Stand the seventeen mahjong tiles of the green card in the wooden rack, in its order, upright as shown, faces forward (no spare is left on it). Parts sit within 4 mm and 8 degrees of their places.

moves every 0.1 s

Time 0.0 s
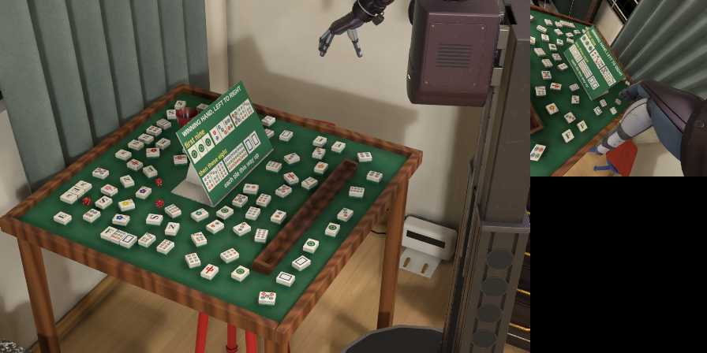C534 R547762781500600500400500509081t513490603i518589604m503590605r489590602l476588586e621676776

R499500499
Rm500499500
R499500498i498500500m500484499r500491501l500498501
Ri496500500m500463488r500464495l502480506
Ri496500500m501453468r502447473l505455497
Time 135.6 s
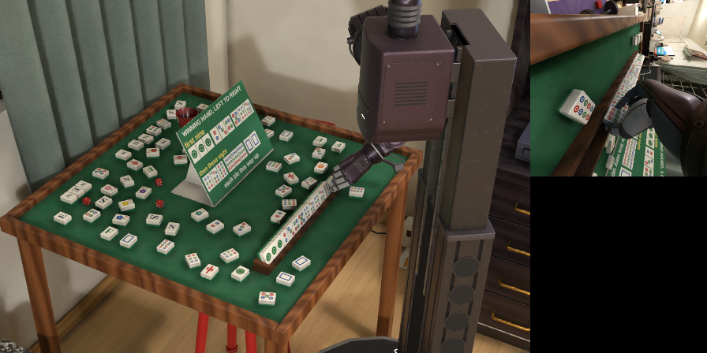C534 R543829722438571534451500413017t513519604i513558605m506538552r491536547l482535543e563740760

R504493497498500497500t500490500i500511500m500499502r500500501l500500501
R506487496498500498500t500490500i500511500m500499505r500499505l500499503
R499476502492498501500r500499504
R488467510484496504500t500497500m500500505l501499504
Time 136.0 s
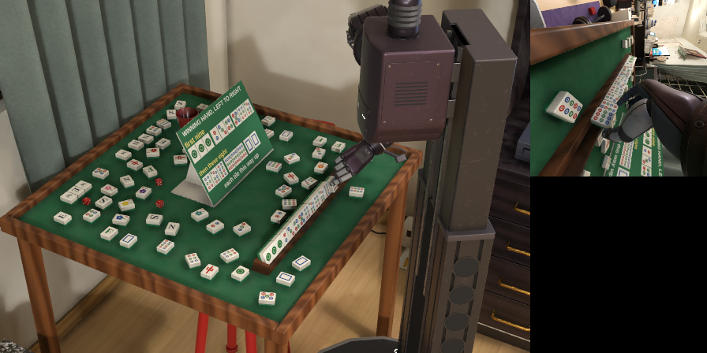C534 R544821723438574527453493412031t513509604i513569605m506537557r491535551l481534546e561735762

R479470517477493504500m499500505r500498503
R474477522473490503500l501499503
R472484524473487498500m500500503r500499503
R471489524475484493500
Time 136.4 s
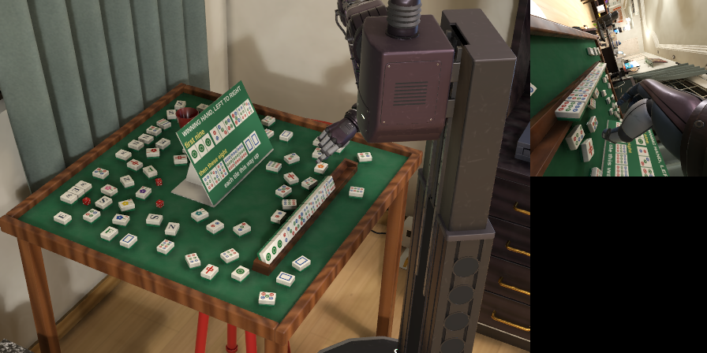C534 R533812731437577488467459415032t513508604i513570605m505537562r491533554l482533549e554723766

R470493523480483488500t500501500l500500501
R470495523484483484500r500501501
R469497523490483480500
R468499522495484476500
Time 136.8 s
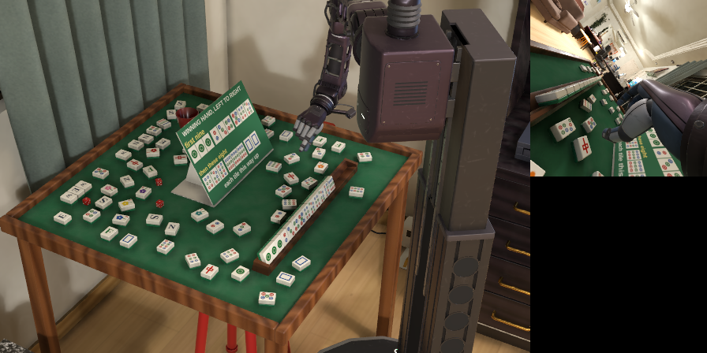C534 R520811740465584459477450417031t513509605i513570605m506537562r491534555l482533550e549721766

R466502521503488472500
R466505521509492471500
R467508520515497471500
R470512518518501473500
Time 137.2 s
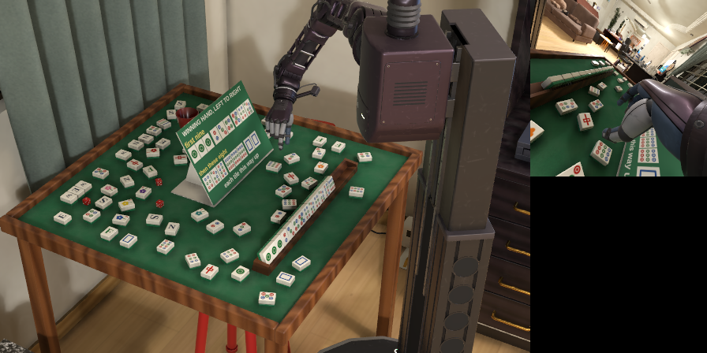C534 R507814750505596471469474409031t513509605i513570605m506537562r491534555l482533550e542724765

R475516514518505479500
R481519510516506485500
R490517505511504491500
R496513502505502496500
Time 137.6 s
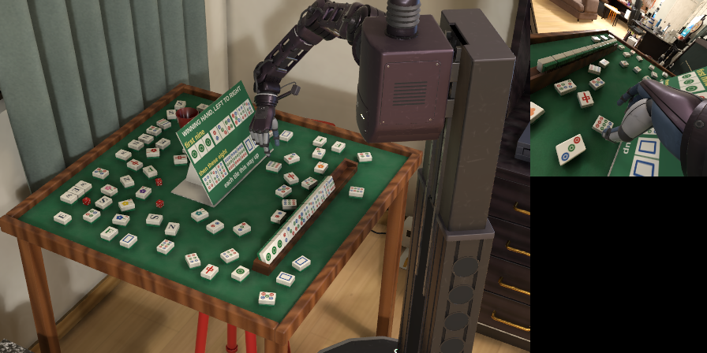C534 R501821754523597489460499408031t513509605i513570605m506537562r491534555l482533550e535729761

R499508500502501499500
hold
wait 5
R501499499
hold
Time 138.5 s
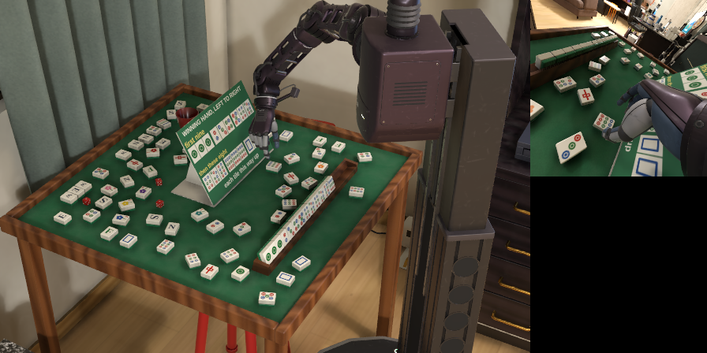C534 R501823754523597489459500409031t513509605i513570605m506537562r491534555l482533550e534730761

R501499499
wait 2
R500509499t500505500i500495500
R500518499
R500521499t500505500i500495500
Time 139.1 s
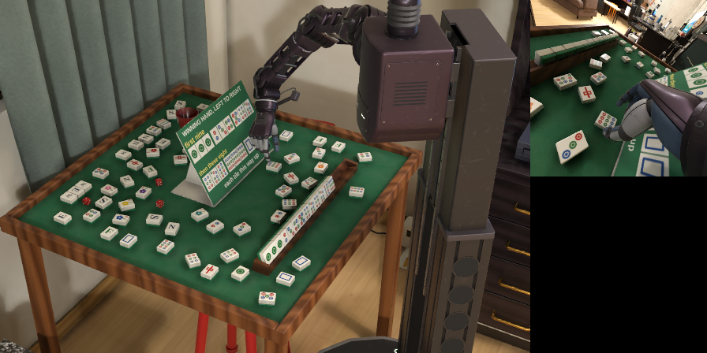C534 R501827754523597489459499409026t513512605i513566605m506537562r491534555l482533550e533734759

R500519499t500504500i500495500
R500515499t499504500i499496500
R501510498t499504500i499495500
R501505499t500504500i500495500
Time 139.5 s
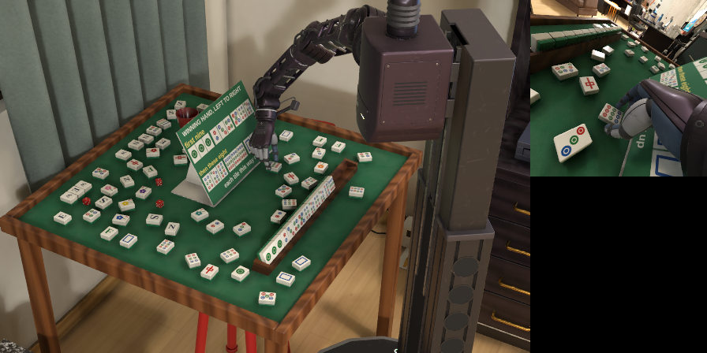C534 R501833754523597489459499409019t512517605i512561605m506537562r491534555l482533550e531742754

Rt500504500i500495500
R500500499t500505500i500495500
Rt500501500i500499500
Rt500507498i501493498m500500499r500500499l500500499
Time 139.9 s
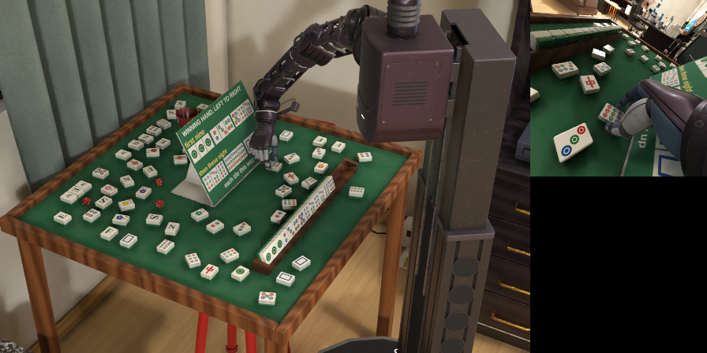C534 R501834754523597489459500409015t513519605i512557606m506537562r491534555l482533550e530743753

R500498499t501514496i502486496m500500497r500500497l500500498
R500488499t502518494i503483494l501500498
R501476499t502517495m500500497r500500498l501501498
R505465497496497503500t502517495i503482494m500500497r500500498l501501498
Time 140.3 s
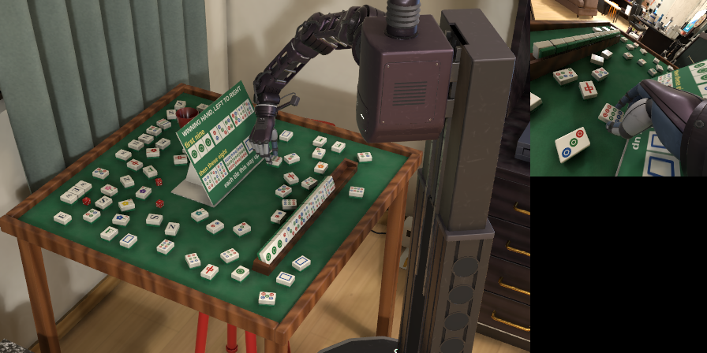C534 R501827754523597489460499408013t513521604i514556605m506537559r492534552l482533548e532737757

R510459494491494508500r500500498
R519460491485492516500m500500497r500500498l500500498
R527465489480491522500
R531474487479493528500t502518495m500500498r500500498l500500498
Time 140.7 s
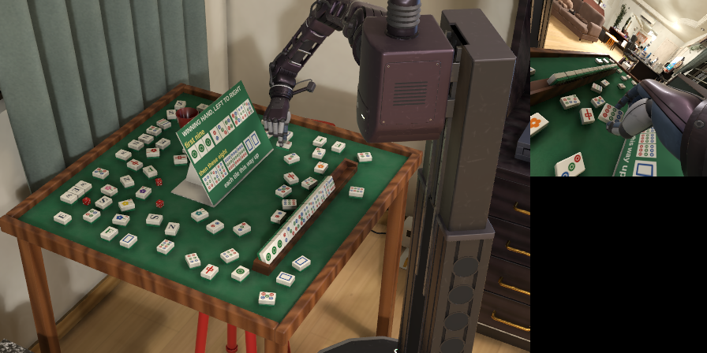C534 R510812750501595468475469408013t513521604i514556605m506537556r492534550l482534545e541724765

R532482486480498530500m500500498r500501498
R527488488486503526500
R522493490491505521500m500501498r500501498l500501499
R519496490495506518500
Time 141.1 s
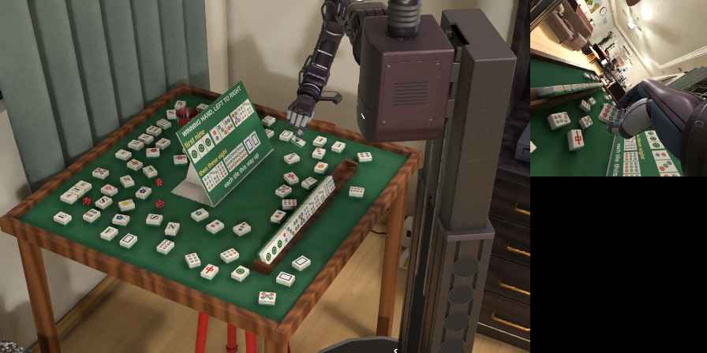C534 R519807745467582452487446417013t513521604i514556605m506537553r492535548l482534544e547722766

R518498490497507516500
R519499490500509515500
R520500488502511515500e515501500
R521500487504513516500r500501499l500500499e524504500
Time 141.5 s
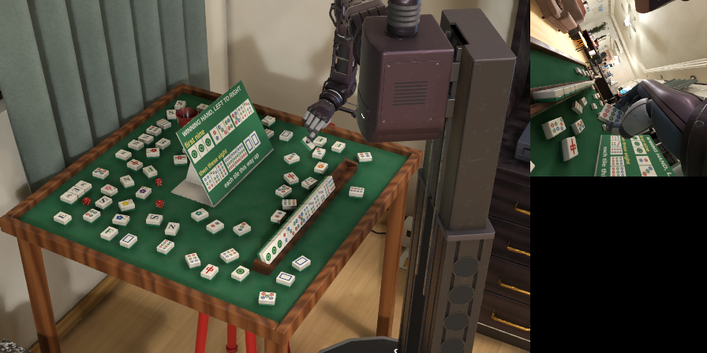C534 R527806741443571459488444418013t513521604i514556605m506538553r492535547l482535543e552722766

R524502485508516517500e527504499
R529504482514520517500e527505498
R531506480520522514500
R529509481524521509500
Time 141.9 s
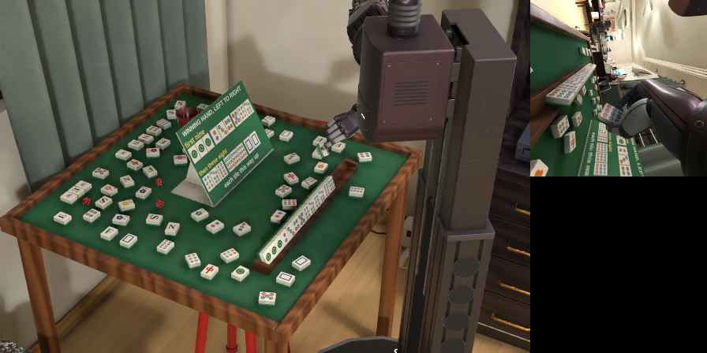C534 R538808735421561495474459413013t513521604i514556605m506538553r492536546l481535543e563724766

R526513482526519504500
R522517483527516500500
R518521485524512497500
R514524488519508496500t503518495
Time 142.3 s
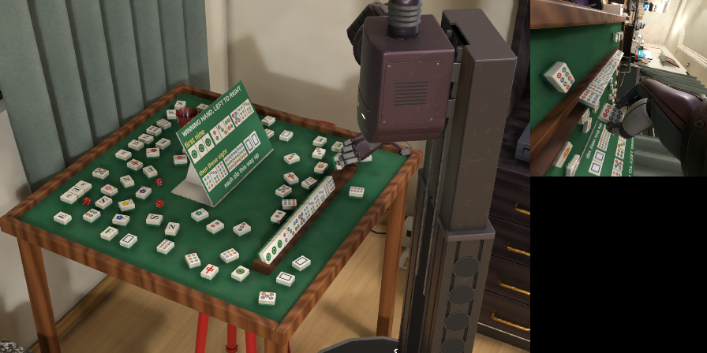C534 R547816730424556533454491411013t513521604i514556605m506538553r492536546l481535543e575730762

R508521493513505497500
R503516496507502498500
R500510498
hold
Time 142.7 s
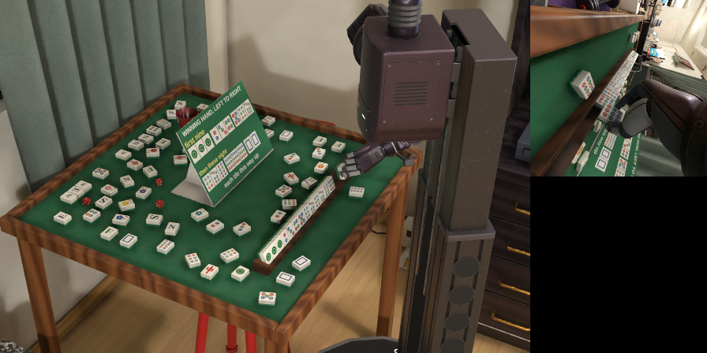C534 R549822729426554541452500412013t514521604i514556605m506538553r492536546l481535543e581735758

hold
hold
R500500499
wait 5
R498500499
hold
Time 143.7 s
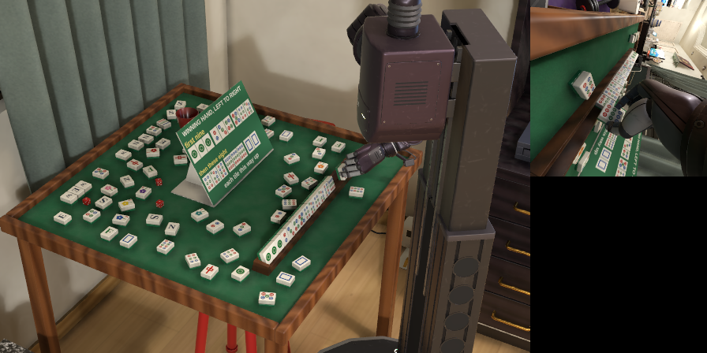C534 R549822729426554540452500412013t514521604i514556605m506538553r492536546l481535543e581735757

hold
R498500500
R496506500
R494512500
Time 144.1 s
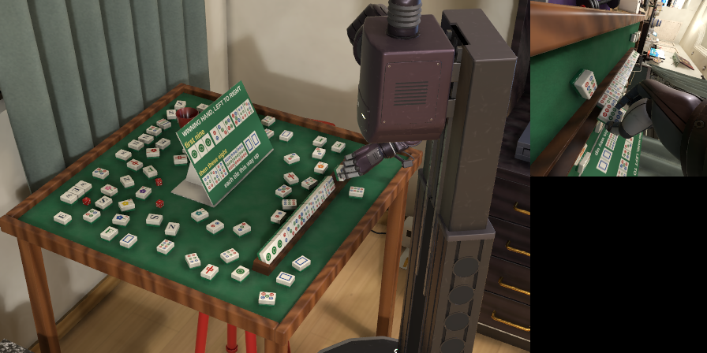C534 R548824729426554540452500412013t514521604i514556605m506538553r492536546l481535543e581736757

R494512499
R496509499
R497505498
R498502497
